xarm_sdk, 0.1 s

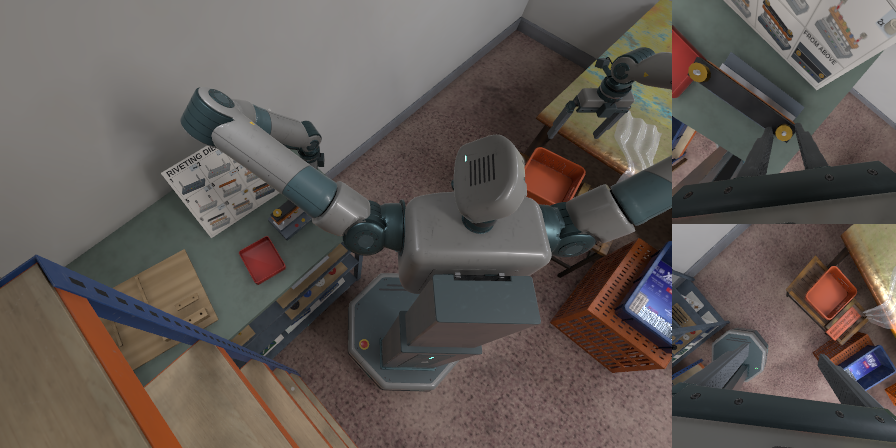R 452 -414 314, 0 0 -100, 0 -100 0, 128. L 382 406 126, 0 0 -100, 100 -1 0, 41. Base. Camera -296 279 1253, 42 4 -91, 3 -100 -3
right.set_servo_cartesian([452.1, -414.5, 313.6, -180.0, 0.1, 0.0])
right.set_gripper_position(850)
left.set_servo_cartesian([382.2, 406.2, 125.7, -179.9, 0.0, 89.7])
left.set_gripper_position(272)
base.move(0.0, 0.0, 0.0)

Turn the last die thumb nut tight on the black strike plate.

right.set_servo_cartesian([452.0, -414.7, 313.5, -180.0, 0.1, 0.0])
left.set_servo_cartesian([382.3, 406.4, 125.9, -179.8, 0.0, 78.7])
left.set_gripper_position(106)
base.move(0.0, 0.2, 0.0)
